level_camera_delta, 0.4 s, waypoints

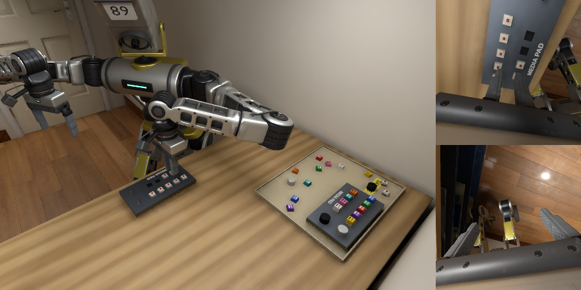R -497 425 663, 0 100 0, -95 0 32, 110. L -139 502 563, 0 100 0, -66 0 75, 21. Base. Camera 563, 0 59 80, 100 0 0

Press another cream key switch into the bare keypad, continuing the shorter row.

R500500500 L640494467500491499500
